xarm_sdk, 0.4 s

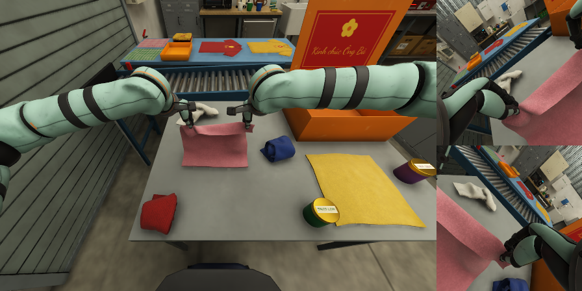R 581 -93 142, -1 0 -100, 100 0 -1, 0, tips 11 30 104, 18 42 105, 4 44 107. L 581 94 144, 0 -20 -98, -100 1 0, 0, tips 13 -31 105, 18 -41 105, 4 -42 106. Base. Head 0 36. Camera 214 0 473, 64 0 -77, 0 -100 0
right.set_servo_cartesian([581.3, -93.3, 141.9, -179.7, 0.2, 89.7])
right.set_gripper_position(3)
right.move_thumb(10.9, 30.3, 104.4)
right.move_index(17.7, 42.0, 104.7)
right.move_middle(3.9, 44.4, 106.9)
left.set_servo_cartesian([580.8, 94.4, 144.2, 179.8, -11.8, -90.3])
left.set_gripper_position(0)
left.move_thumb(13.2, -31.4, 105.2)
left.move_index(18.2, -41.0, 105.1)
left.move_middle(4.0, -42.2, 105.9)
base.move(0.0, 0.0, 0.0)
head.move(0.1, 35.6)

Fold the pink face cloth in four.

right.set_servo_cartesian([582.3, -93.3, 140.6, -179.8, 0.1, 89.7])
right.set_gripper_position(0)
right.move_thumb(19.0, 70.1, 79.2)
right.move_index(15.7, 18.2, 89.1)
right.move_middle(4.4, 26.4, 96.0)
left.set_servo_cartesian([582.5, 94.6, 142.8, 180.0, -11.7, -90.3])
left.move_thumb(19.4, -72.8, 78.8)
left.move_index(14.2, -13.5, 88.2)
left.move_middle(4.1, -28.2, 97.2)
